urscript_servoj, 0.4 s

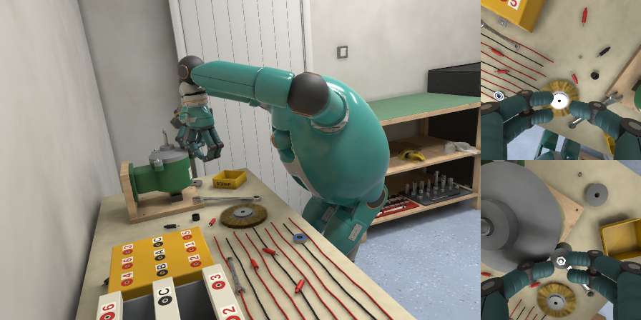R joints 131 42 -75 95 102 -94 -132, 485 10 985, 12 -1 -99, -82 -56 -10, 14, tips 0 -16 130, 12 15 130, -12 14 130. L joints 123 83 -71 102 -71 103 -16, 489 277 1018, 0 0 -100, 42 -91 0, 17, tips 0 18 130, 12 -17 131, -12 -16 131. Torso joints 377. Base. Camera 631 1170 1282, -25 -92 -29, -95 29 -12
servoj([2.2904, 0.7402, -1.3120, 1.6628, 1.7728, -1.6346, -2.2965]) # right
rq_move(228) # right
set_thumb([0.000, -0.016, 0.130]) # right
set_index([0.012, 0.015, 0.130]) # right
set_middle([-0.012, 0.014, 0.130]) # right
servoj([2.1392, 1.4531, -1.2322, 1.7801, -1.2361, 1.7938, -0.2720]) # left
rq_move(220) # left
set_thumb([0.000, 0.018, 0.130]) # left
set_index([0.012, -0.017, 0.131]) # left
set_middle([-0.012, -0.016, 0.131]) # left
set_torso([0.377])
set_base([0.000, 0.000, 0.0000])

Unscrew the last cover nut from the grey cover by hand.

servoj([2.3352, 0.7438, -1.3714, 1.6397, 1.8052, -1.5987, -1.3828]) # right
rq_move(227) # right
set_thumb([0.000, -0.016, 0.129]) # right
servoj([2.1412, 1.4529, -1.2313, 1.7789, -1.2355, 1.7955, -0.2718]) # left
rq_move(221) # left
